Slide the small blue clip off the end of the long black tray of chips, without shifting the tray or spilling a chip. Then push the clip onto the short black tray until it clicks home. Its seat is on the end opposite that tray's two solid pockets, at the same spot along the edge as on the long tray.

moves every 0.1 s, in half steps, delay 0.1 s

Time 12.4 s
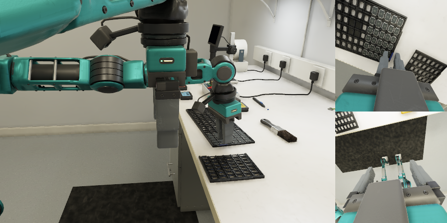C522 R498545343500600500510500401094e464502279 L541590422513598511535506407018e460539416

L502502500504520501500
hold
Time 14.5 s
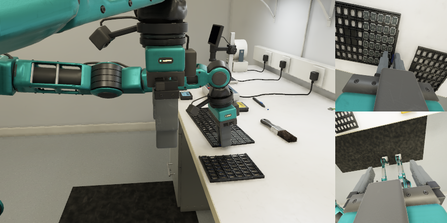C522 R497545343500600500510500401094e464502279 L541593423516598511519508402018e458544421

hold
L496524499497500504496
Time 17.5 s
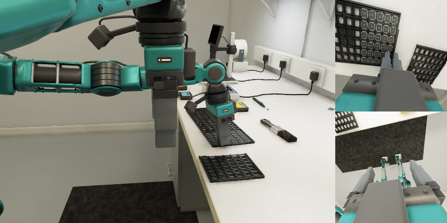C522 R497545343500600500510500401094e464502279 L540593423519598497519493402009e457544425

hold
hold
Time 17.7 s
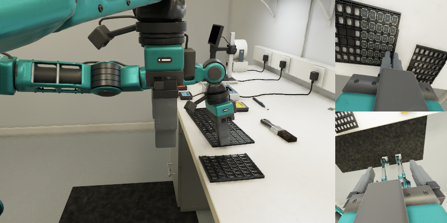C522 R497545343500600500510500401094e464502279 L540593423519598496519492402009e457545426

L498530502
L498520500
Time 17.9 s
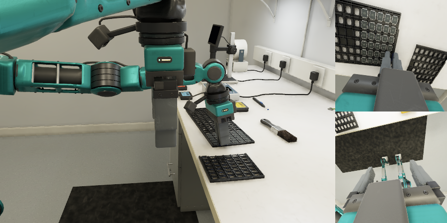C522 R497545343500600500510500401094e464502279 L540593423519598496519492402009e457545426

L500510500
L500502500
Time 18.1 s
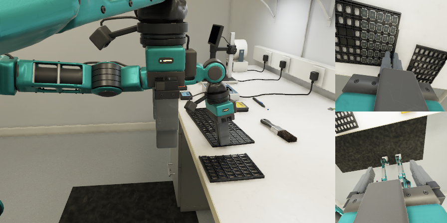C522 R498545343500600500510500401094e464502279 L540593423518598496520492402009e457545426

L500498500
L500496498502500500500
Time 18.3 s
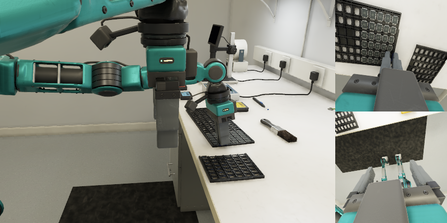C522 R498545343500600500510500401094e464502279 L540592423518598496520492402009e457544426

L503496496510500502500
L503498496520500503500
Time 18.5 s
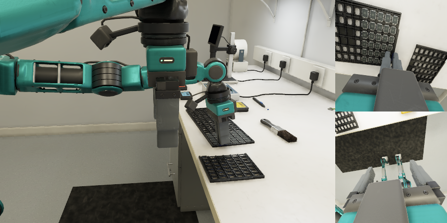C522 R498545344500600500510500401094e464502279 L540592423518598497520494402009e457544426

L503500496524500504500
L501500496526500502500
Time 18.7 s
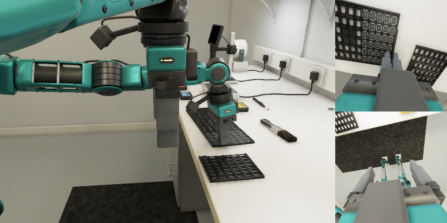C522 R498545343500600500510500401094e464502279 L540592423516599506520502402009e458543423

L500500498526500502500
L500502498522500503500
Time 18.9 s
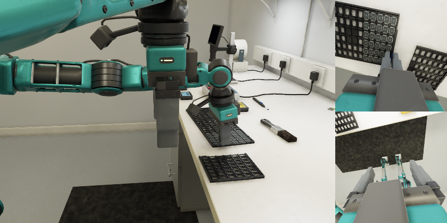C522 R498545343500600500510500401094e464502279 L541592422516598516520512403009e459542420

L502500498514500502500
hold
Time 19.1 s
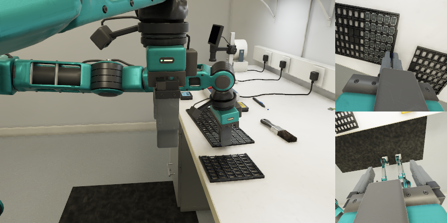C522 R498545343500600500510500401094e464502279 L541592422514596523519520404009e459542417

hold
hold
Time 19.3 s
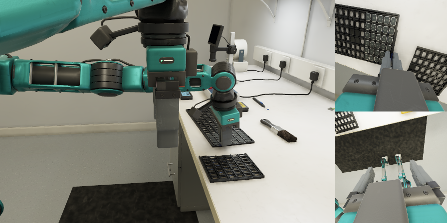C522 R498545344500600500510500401094e464502279 L541592422514596524520521404009e460541416

hold
L498502500
L498504500
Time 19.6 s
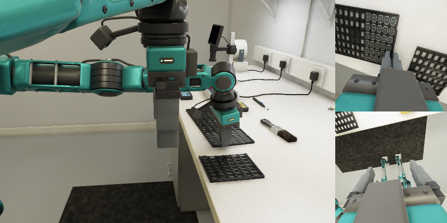C522 R498545343500600500510500401094e464502279 L541592422514596524519521404009e460541416

hold
hold
